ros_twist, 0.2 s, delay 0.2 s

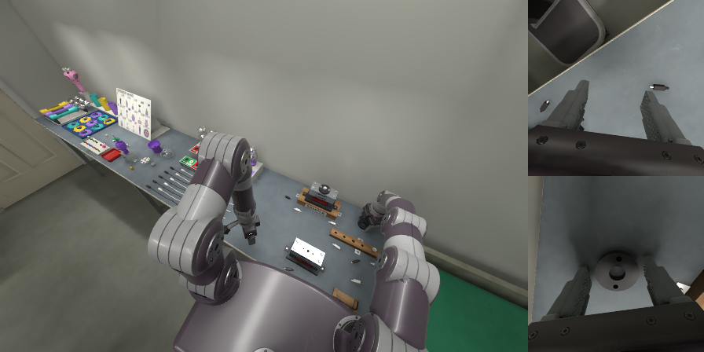R 595 -289 16, 0 1 -100, -91 -42 0, 70. L 272 209 129, 0 0 -100, 76 65 0, 70. Base. Camera 15 30 867, 60 26 -76, 39 -92 0

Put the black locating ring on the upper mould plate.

right_twist: {linear: {x: 0.000, y: 0.000, z: 0.000}, angular: {x: 0.00, y: 0.00, z: 0.00}}
right_gripper: {position: 0.070}
left_twist: {linear: {x: 0.000, y: 0.000, z: 0.000}, angular: {x: 0.00, y: 0.00, z: 0.00}}
left_gripper: {position: 0.070}
cmd_vel: {linear: {x: 0.000, y: 0.000}, angular: {z: 0.00}}
